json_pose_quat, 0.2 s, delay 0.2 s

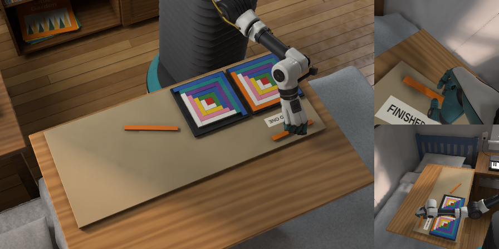R 690 -150 35, -1 -1 -100, 99 -15 -1, 13, tips 18 27 106, 17 67 107, 7 44 74, -10 41 66, -22 39 60. Base. Camera 1207 -1008 1563, -40 31 -86, 55 83 4
{"arm": {"position": [0.690, -0.150, 0.035], "rotation": [0.000, -0.758, -0.652, 0.004], "gripper": 0.013, "thumb": [0.018, 0.027, 0.106], "index": [0.017, 0.067, 0.107], "middle": [0.007, 0.044, 0.074], "ring": [-0.010, 0.041, 0.066], "little": [-0.022, 0.039, 0.060]}, "base": [0.000, 0.000, 0.000]}

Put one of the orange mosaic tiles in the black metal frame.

{"arm": {"position": [0.696, -0.144, 0.032], "rotation": [-0.001, -0.746, -0.666, 0.001], "gripper": 0.014, "little": [-0.021, 0.039, 0.060]}}
